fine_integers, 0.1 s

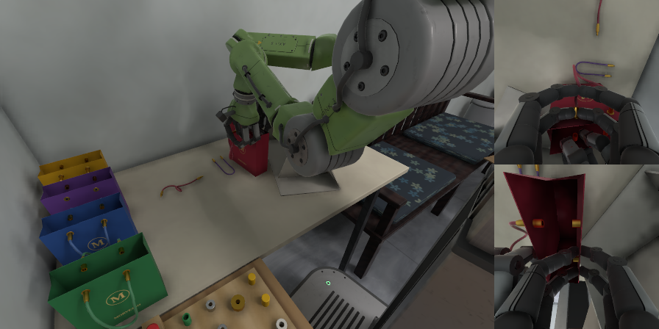R 467 -9 140, -30 1 -95, -2 -100 0, 0, tips 18 -2 146, 18 10 147, -18 9 146, -18 -4 145. L 473 68 127, 18 -1 -98, 98 -4 18, 0, tips 18 8 131, 18 -4 132, -18 -9 131, -18 9 130. Base. Camera -17 477 509, 60 -54 -59, -67 -74 -2
46733,-924,14019,-30996,262,4842,0,1825,-233,14569,1842,977,14657,-1842,865,14641,-1842,-359,14505,47251,6821,12702,21733,20778,1908,0,1806,848,13118,1842,-377,13190,-1842,-871,13081,-1842,889,13038,0,0,0

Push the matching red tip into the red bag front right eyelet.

46738,-813,14012,-30963,249,4840,0,1825,1268,13669,1842,-1323,13557,-1842,-1235,13641,-1842,1643,13288,47187,6758,12587,21766,20784,1906,0,1820,-1138,11512,1842,2523,10490,-1842,2026,10679,-1842,-1913,10736,-19,0,0
